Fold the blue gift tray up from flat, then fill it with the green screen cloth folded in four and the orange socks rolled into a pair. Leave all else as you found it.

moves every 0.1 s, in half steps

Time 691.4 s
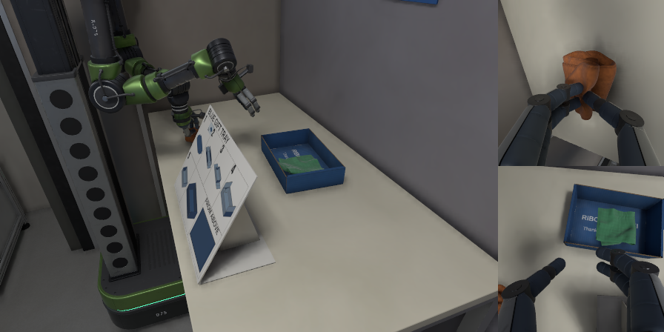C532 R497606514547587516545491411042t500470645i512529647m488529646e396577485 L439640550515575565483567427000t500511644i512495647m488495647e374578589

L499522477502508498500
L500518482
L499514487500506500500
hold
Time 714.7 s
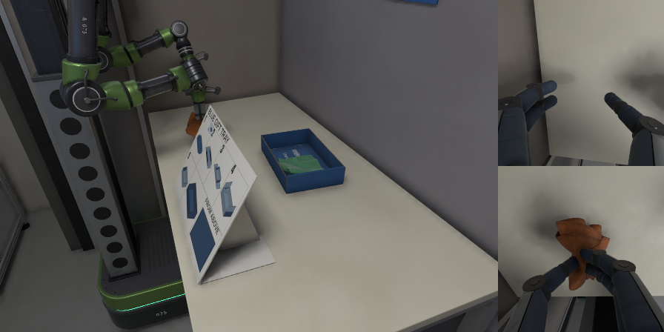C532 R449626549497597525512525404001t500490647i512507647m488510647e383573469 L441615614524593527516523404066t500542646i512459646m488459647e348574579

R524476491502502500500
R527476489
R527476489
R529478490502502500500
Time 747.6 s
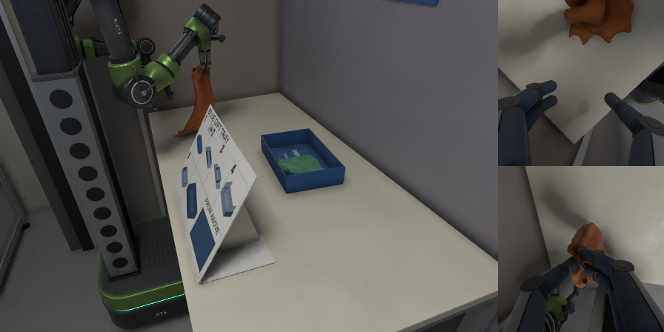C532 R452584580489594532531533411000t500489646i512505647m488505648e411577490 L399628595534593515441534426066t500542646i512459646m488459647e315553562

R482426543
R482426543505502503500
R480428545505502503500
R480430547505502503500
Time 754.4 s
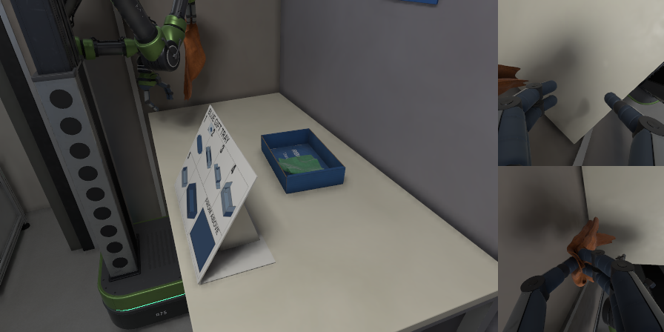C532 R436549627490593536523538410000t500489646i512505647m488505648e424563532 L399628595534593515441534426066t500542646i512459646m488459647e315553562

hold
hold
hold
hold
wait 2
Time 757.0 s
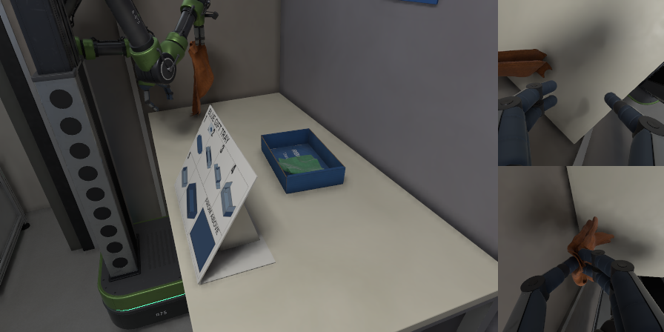C532 R444571621491593535521536409000t500489646i512505647m488505648e422570519 L399628595534593515441534426066t500542646i512459646m488459647e315553562

R530542474498500500500
R530542474
R530542474498502500500
R530542476498502500500
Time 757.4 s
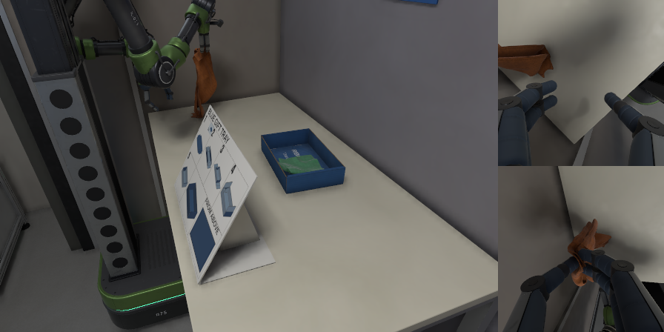C532 R449578617491593535521536409000t500489646i512505647m488505648e422572514 L399628595534593515441534426066t500542646i512459646m488459647e315553562

R530542476
R530540476
R527538477498500498500
R523530480
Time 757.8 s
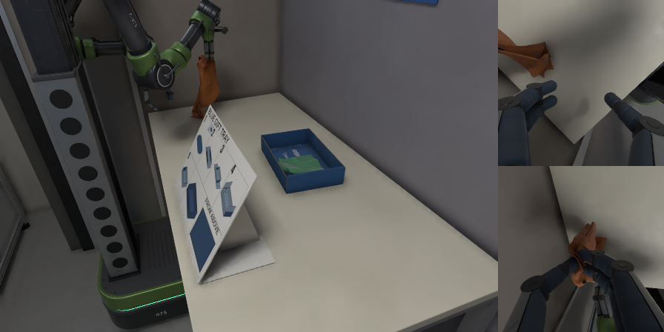C532 R454584614492594534520535408000t500489646i512505647m488505648e422573511 L399628595534593515441534426066t500542646i512459646m488459647e315553562

R517524485
hold
hold
hold
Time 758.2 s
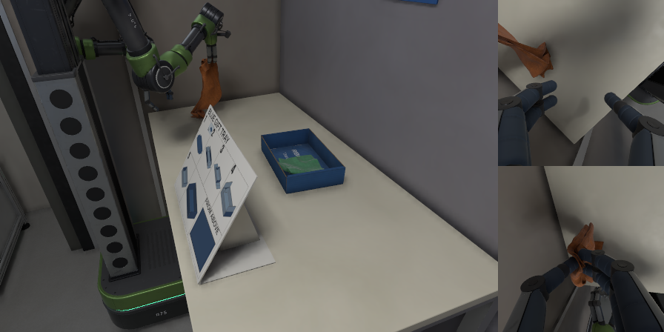C532 R456587612493594533520534408000t500489646i512505647m488505648e421573510 L399628595534593515441534426066t500542646i512459646m488459647e315553562

hold
hold
hold
hold
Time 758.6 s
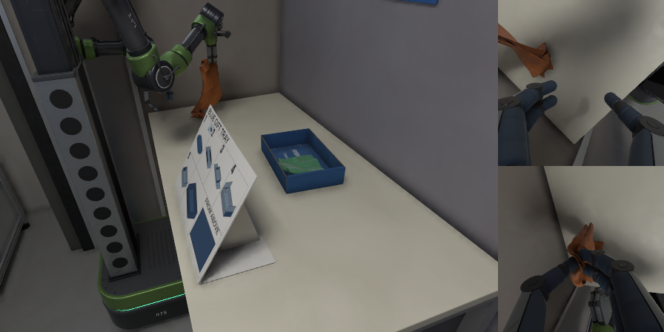C532 R456587612493594533520534408000t500489646i512505647m488505648e421573510 L399628595534593515441534426066t500542646i512459646m488459647e315553562

hold
R496494499
R493488503
R488478510502502500500
R482468517
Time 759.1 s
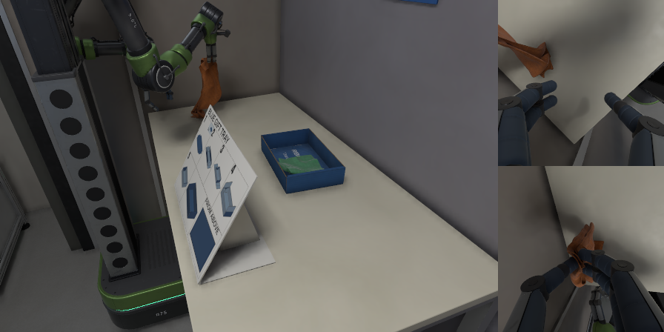C532 R455586613493594534520534408000t500489646i512505647m488505648e422573510 L399628595534593515441534426066t500542646i512459646m488459647e315553562

R477462520502504500500
R473458523502504500500
R473456523504504501500
R473452523
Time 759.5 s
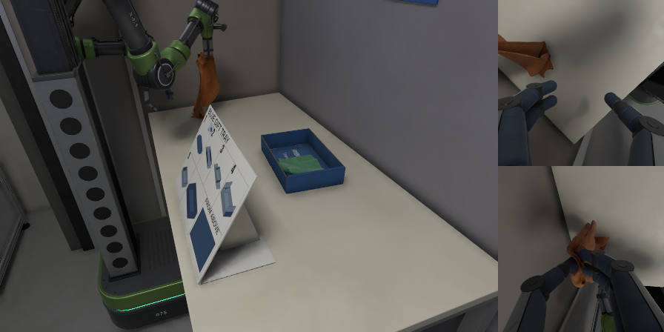C532 R452580616493594535518535408000t500489646i512505647m488505648e422572513 L399628595534593515441534426066t500542646i512459646m488459647e315553562

R473452523504502501500
R473454523504502501500
R471456522
R470456524502504500500
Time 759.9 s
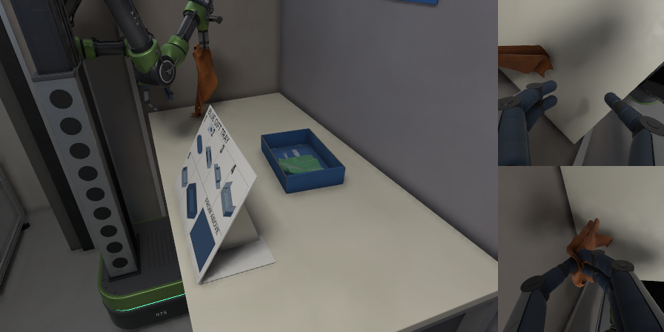C532 R448573620493593537517537409000t500489646i512505647m488505648e422571517 L399628595534593515441534426066t500542646i512459646m488459647e315553562

R468458524
R468458524500504500500
R468458524500504500500
R469462522500504500500
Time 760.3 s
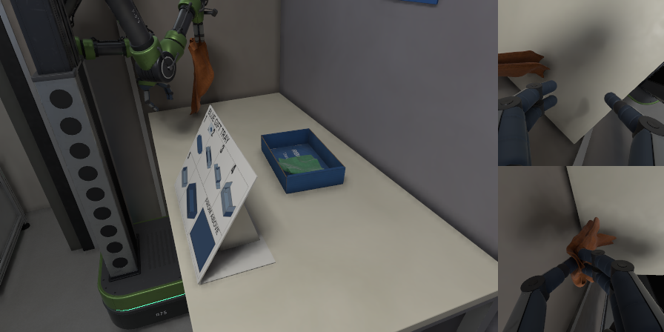C532 R443567624494593537515537408000t500489646i512505647m488505648e421569521 L399628595534593515441534426066t500542646i512459646m488459647e315553562

R473468519
R481476512
R489486506502502500500
hold
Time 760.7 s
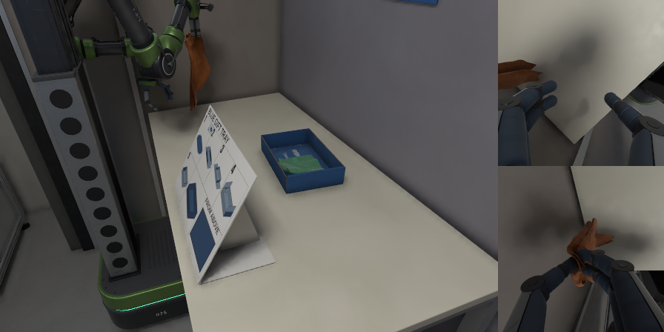C532 R440563627495593537514537408000t500489646i512505647m488505648e421568525 L399628595534593515441534426066t500542646i512459646m488459647e315553562

hold
hold
hold
hold
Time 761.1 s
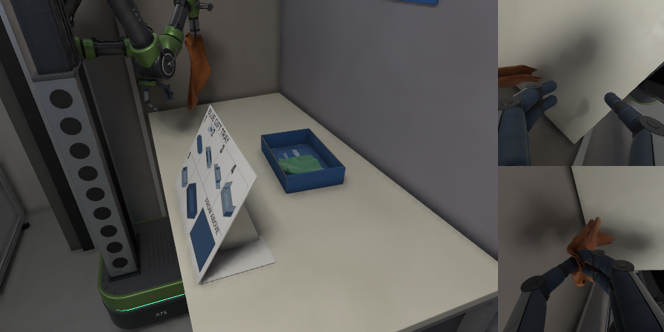C532 R440562627495593537513538408000t500489646i512505647m488505648e421568525 L399628595534593515441534426066t500542646i512459646m488459647e315553562

hold
hold
hold
hold
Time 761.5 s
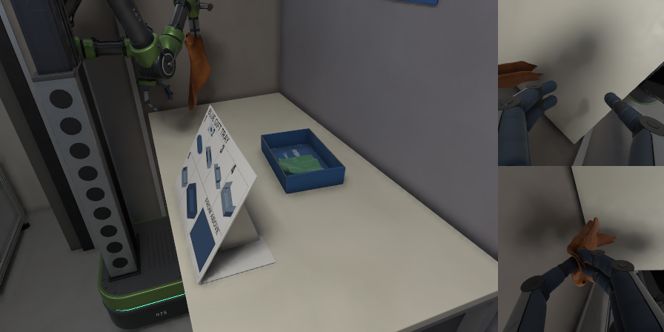C532 R440562627495593537513538408000t500489646i512505647m488505648e421568525 L399628595534593515441534426066t500542646i512459646m488459647e315553562

hold
hold
hold
hold
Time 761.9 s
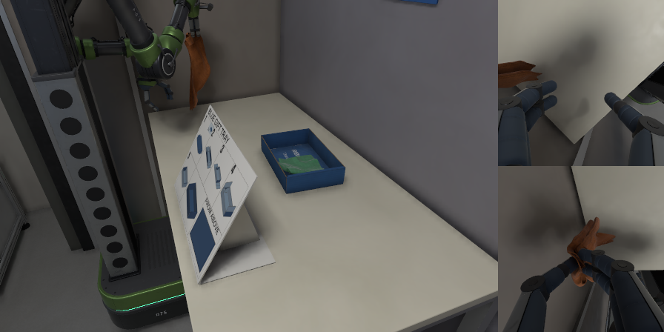C532 R440562627495593537513538408000t500489646i512505647m488505648e421568525 L399628595534593515441534426066t500542646i512459646m488459647e315553562

hold
hold
hold
hold
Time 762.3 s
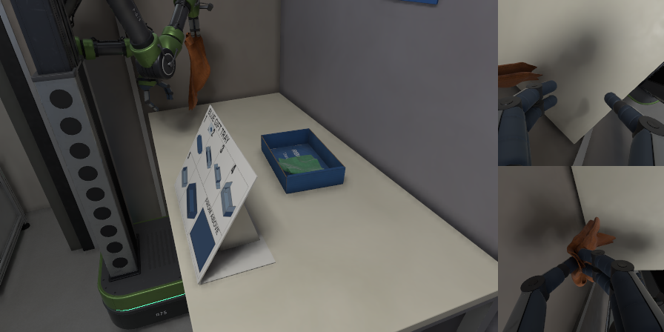C532 R440562627495593537513538408000t500489646i512505647m488505648e421568525 L399628595534593515441534426066t500542646i512459646m488459647e315553562

hold
hold
hold
hold
hold
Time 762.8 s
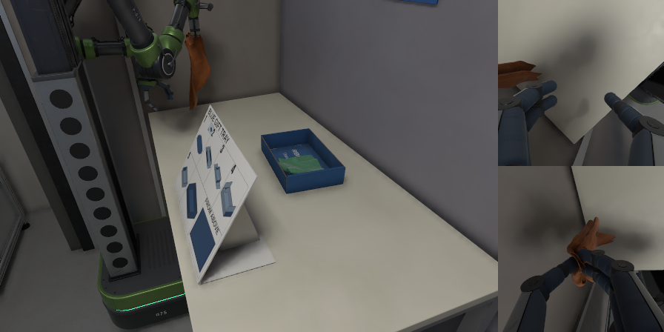C532 R440562627495593537513538408000t500489646i512505647m488505648e421568525 L399628595534593515441534426066t500542646i512459646m488459647e315553562

hold
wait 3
R502502498
R507506497
R517514498
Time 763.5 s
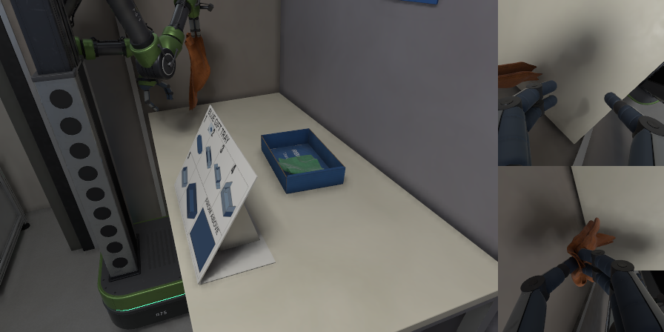C532 R440563627495593537513538408000t500489646i512505647m488505648e421568525 L399628595534593515441534426066t500542646i512459646m488459647e315553562

R525522497
R535526497
R540528496
R544524495
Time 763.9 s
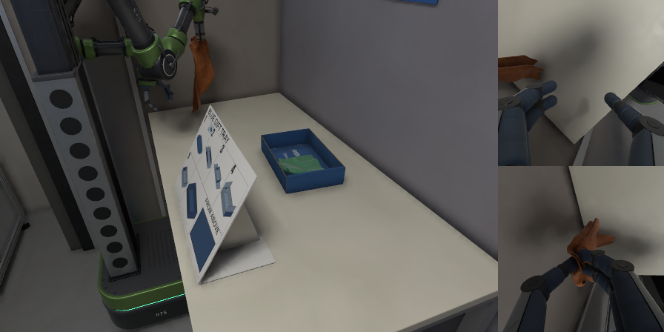C532 R445567627495593537513538408000t500489646i512505647m488505648e422568523 L399628595534593515441534426066t500542646i512459646m488459647e315553562

R546522494
R548520494500500500500
R548520494
R548520496
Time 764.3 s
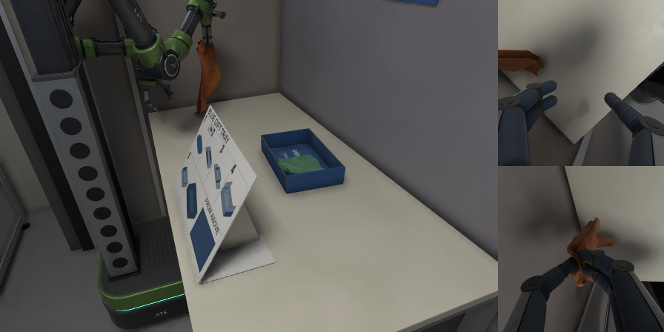C532 R453571627494593537513538408000t500489646i512505647m488505648e425568523 L399628595534593515441534426066t500542646i512459646m488459647e315553562

R548518496
R548520494
R548520494
R547522492
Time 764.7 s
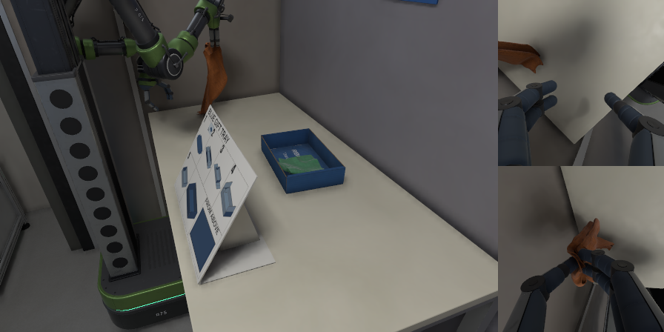C532 R460574626494593537514538408000t500489646i512505647m488505648e427567523 L399628595534593515441534426066t500542646i512459646m488459647e315553562

R545522491498500500500
R545524489
R543524489
R543524489
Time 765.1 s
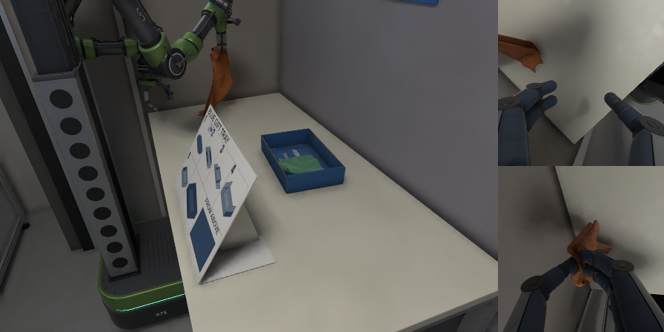C532 R468578625494593536514537408000t500489646i512505647m488505648e430567522 L399628595534593515441534426066t500542646i512459646m488459647e315553562

R541522488498500500500
R535518491
R524512493
R513506497
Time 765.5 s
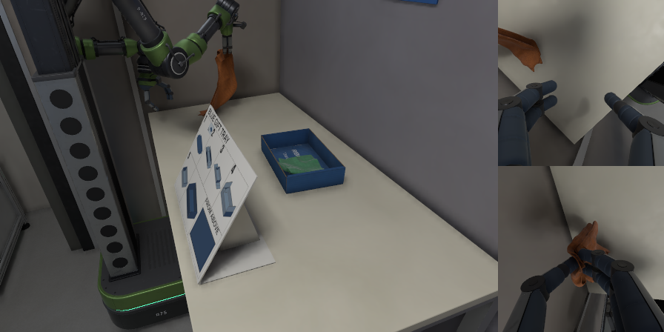C532 R473581624494593535514536408000t500489646i512505647m488505648e432566522 L400628595534593515441534426066t500542646i512459646m488459647e315553562

hold
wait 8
R499498496
R501502494
R504508491
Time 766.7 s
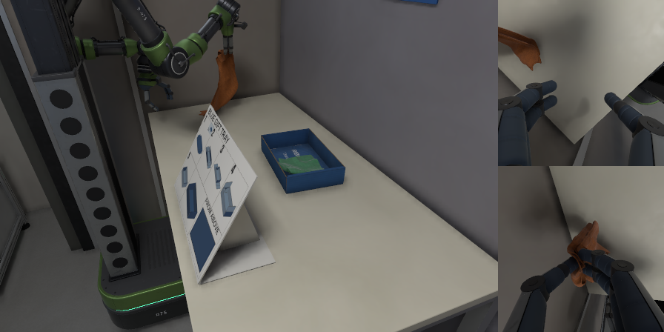C532 R474581624494593535514536408000t500489646i512505647m488505648e432566522 L399628595534593515441534426066t500542646i512459646m488459647e315553562

R511518486
R519528479500498500500
R524536474
R525540471498496500500
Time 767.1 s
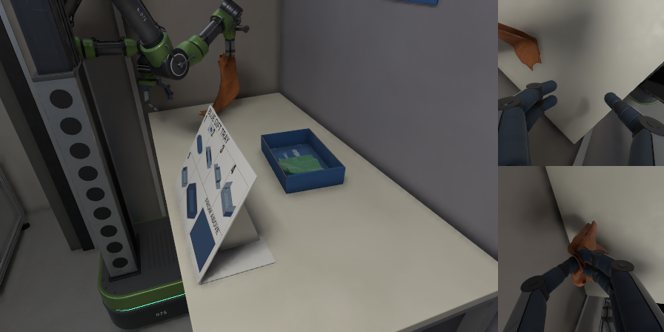C532 R476585621494593535514536408000t500489646i512505647m488505648e433567520 L399628595534593515441534426066t500542646i512459646m488459647e315553562

R527542469
R527542469498496500500
R525542469
R524542466498498500500
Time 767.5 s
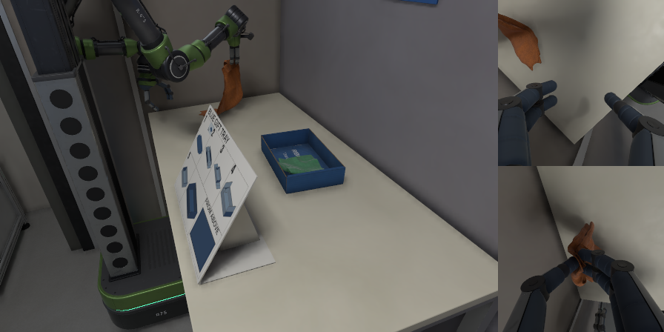C532 R480591618494594534516535408000t500489646i512505647m488505648e433568518 L400628595534593515441534426066t500542646i512459646m488459647e315553562

R520542465
R518540463
R517540461
R515542460498502500500
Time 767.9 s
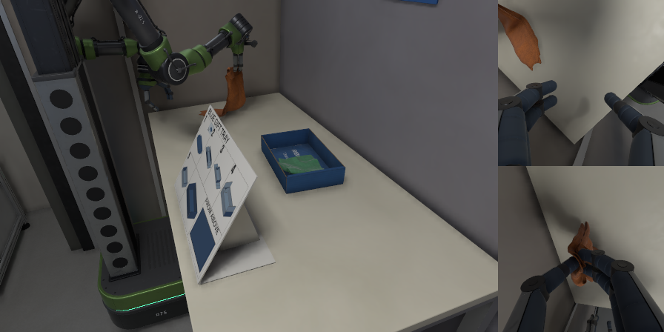C532 R484598612494594533516534407000t500489646i512505647m488505648e433569514 L400628595534593515441534426066t500542646i512459646m488459647e315553562

R513540458
R513540458
R511540457498502500500
R511540457
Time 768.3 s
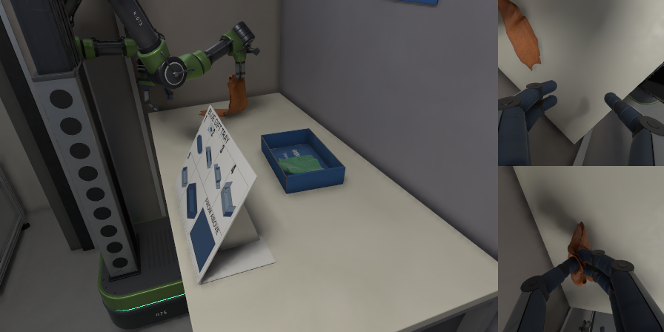C532 R486605605494594533515533407000t500489646i512505647m488505648e432571510 L400628595534593515441534426066t500542646i512459646m488459647e315553562

R511540457500504500500
R509540457
R509538457498504498500
R505538456
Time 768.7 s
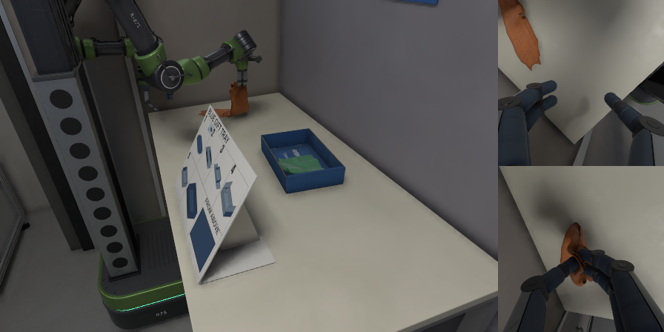C532 R488610600494594533514533407000t500489646i512505647m488505648e430572507 L400628595534593515441534426066t500542646i512459646m488459647e315553562

R501538455498504500500
R498536454498506500500
R494536454
R492536453498506500500
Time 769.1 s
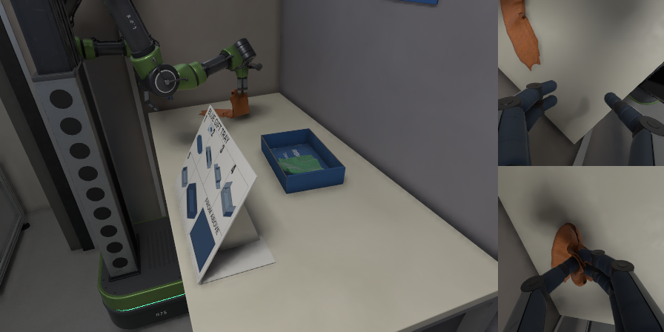C532 R488617592496595532512532406000t500489646i512505647m488505648e426574502 L400628595534593515441534426066t500542646i512459646m488459647e315553562

R490536451
R490536453500506500500
R490536453500506500500
R493532456498506500500
